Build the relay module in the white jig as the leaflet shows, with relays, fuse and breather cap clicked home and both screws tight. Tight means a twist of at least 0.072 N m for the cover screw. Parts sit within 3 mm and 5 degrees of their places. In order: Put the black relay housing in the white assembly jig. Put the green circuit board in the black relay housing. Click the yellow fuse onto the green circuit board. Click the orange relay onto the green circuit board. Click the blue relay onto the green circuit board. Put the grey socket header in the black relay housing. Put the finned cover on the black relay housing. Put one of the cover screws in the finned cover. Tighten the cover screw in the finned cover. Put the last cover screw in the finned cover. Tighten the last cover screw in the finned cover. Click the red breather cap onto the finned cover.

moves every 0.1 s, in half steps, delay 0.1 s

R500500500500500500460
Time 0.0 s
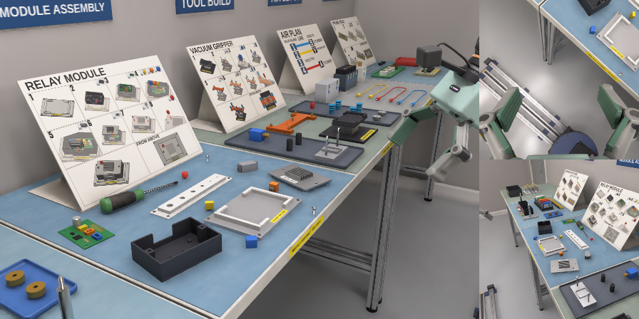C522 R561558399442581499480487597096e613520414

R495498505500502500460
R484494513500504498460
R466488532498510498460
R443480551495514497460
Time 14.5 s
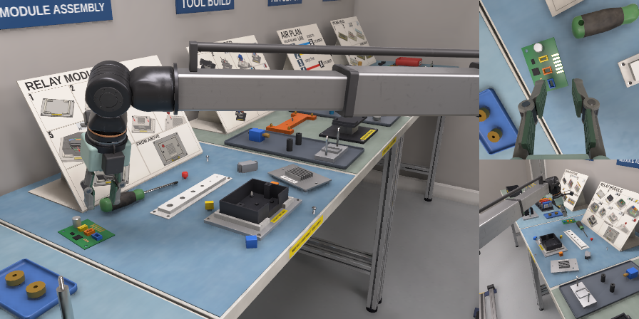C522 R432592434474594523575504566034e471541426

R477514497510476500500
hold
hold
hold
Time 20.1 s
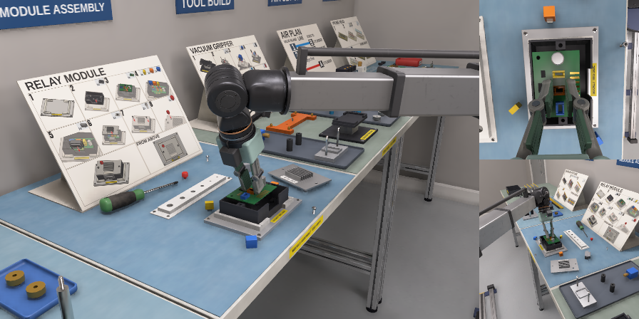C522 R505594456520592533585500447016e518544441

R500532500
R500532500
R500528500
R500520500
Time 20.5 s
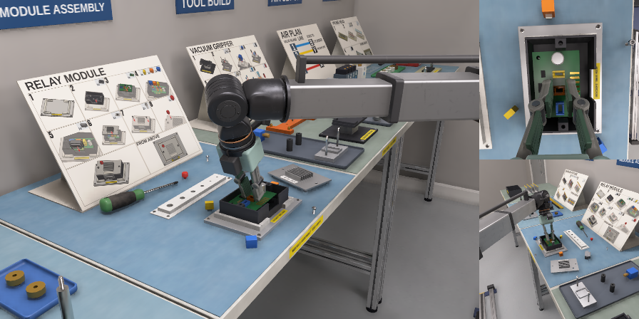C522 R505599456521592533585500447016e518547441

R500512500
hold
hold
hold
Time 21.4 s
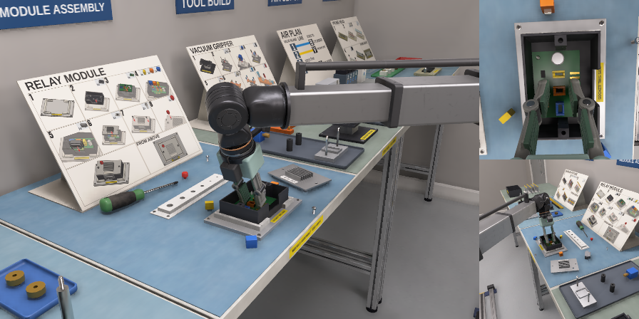C522 R505602456520592533585500447026e518549441

hold
R500490500
R498482500500504500500
R494468501499514504500
R491460504496526509500
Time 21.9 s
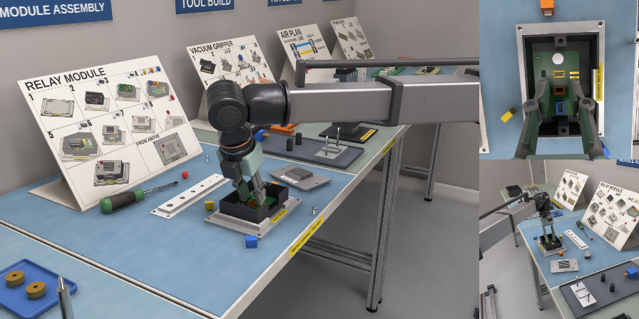C522 R505599456521592533584501445026e517547441

R483456506493548516500
R477462509488568523500
R471472510487586525500
R470482512485598524500
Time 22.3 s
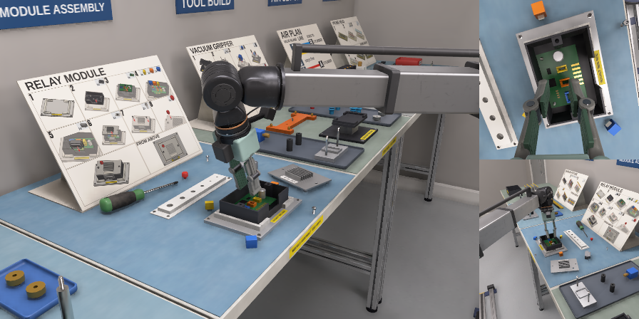C522 R501593457519596521562505422026e515540448

R468490511484604520500
R466494513481608516510
R466496511480608510500
R466496511479610506500
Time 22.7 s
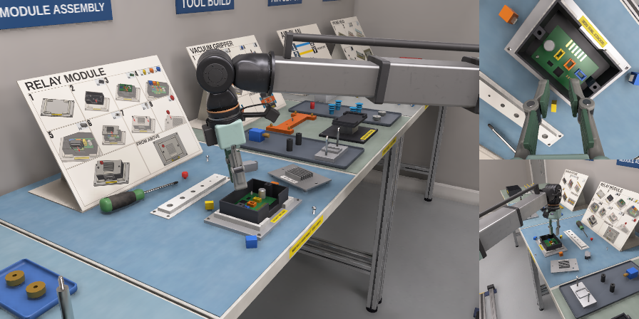C522 R496592459516599502509500400029e512538459

R466498511479610498500
R466498511478610494500
R466500511477608488500
R466500511476606483500
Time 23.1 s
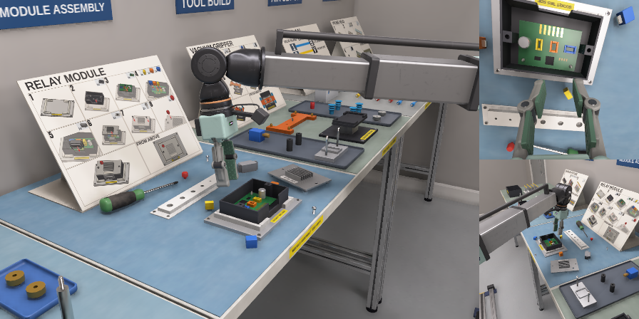C522 R491591460513597481451490413036e509538471

R466502511475606477500
R464506512474604473500
R466508511475596468500
R469510509475586468500
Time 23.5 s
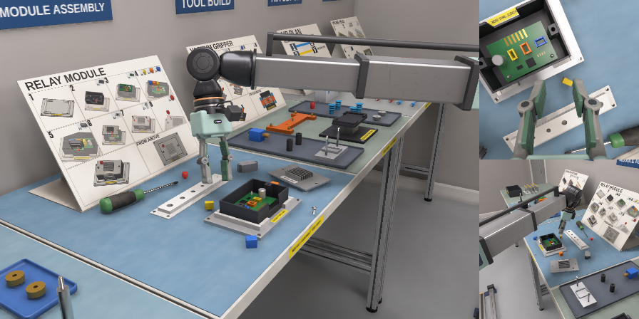C522 R486592462509593464415489449036e506540480

R475508507480568474500
R483508506486548481500
R490506502491528488500
R494504501
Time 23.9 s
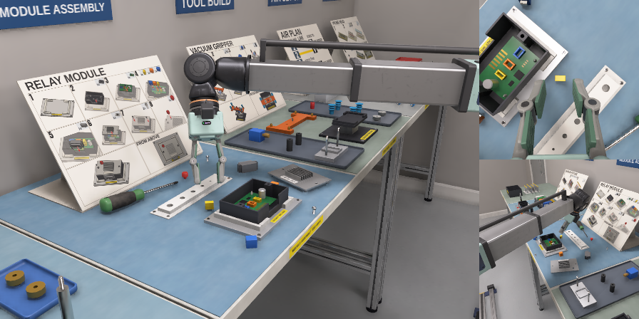C522 R482593463507587451401499484036e503544488

hold
hold
hold
R502508498
R501518496
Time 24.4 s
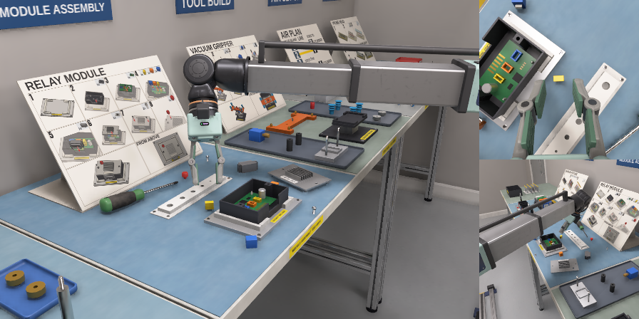C522 R482594463507586450401500487036e503546489

R500532492
R500544490
R500546490
R500544490
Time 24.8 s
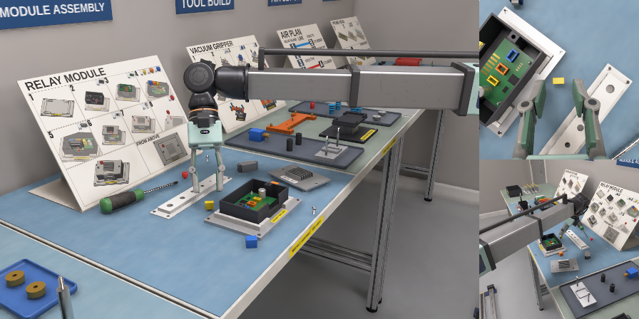C522 R482600462507586450401500487036e503551488

R500534492
R501522496
hold
R500504500
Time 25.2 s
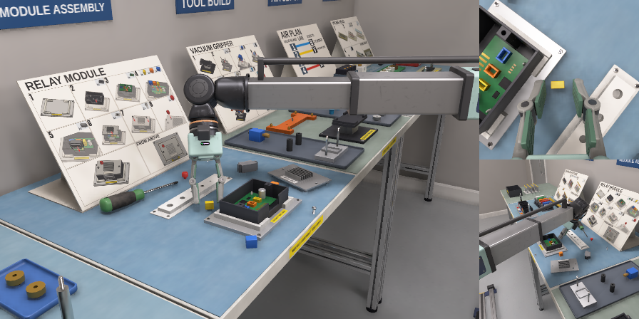C522 R482604461507586450401500487036e503555487

R500502500500500502464
hold
hold
hold
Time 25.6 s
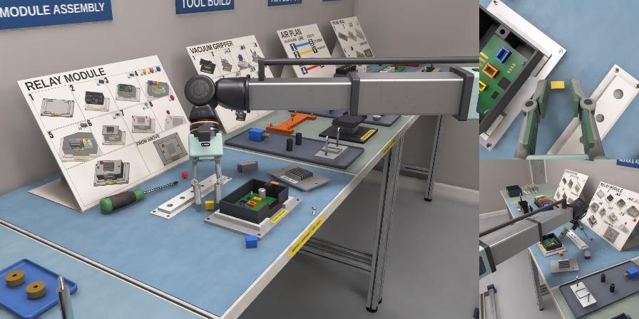C522 R482604461506586450401500487017e503555487

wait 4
R500490500
R502478500502502500500
R512456499502512500500
R525438501502524500500
